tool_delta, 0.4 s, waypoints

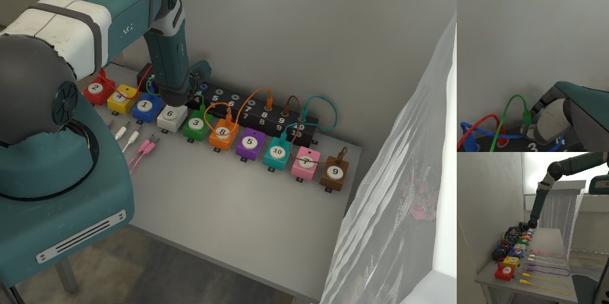R -38 837 1034, -32 67 67, 83 -14 53, 7, tips 15 31 124, 15 63 126, 6 43 72. Base. Camera 1653, 7 75 66, 100 -9 0

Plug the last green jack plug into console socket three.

R505501496502499504502t499499501i499500500m500500501 B500500500
